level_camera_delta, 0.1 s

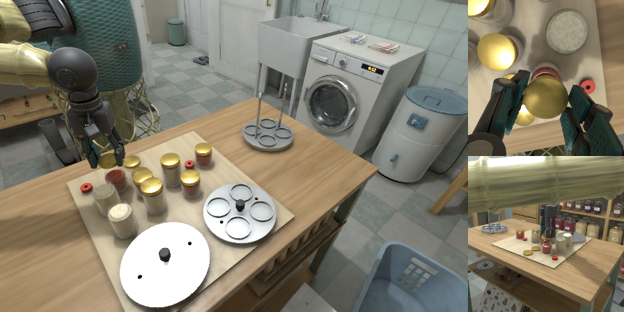R -317 441 498, 0 100 0, -99 0 -15, 51. Base. Camera 565, 2 65 76, 100 -3 0

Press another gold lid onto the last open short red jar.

R500526499500500500492 B500500500
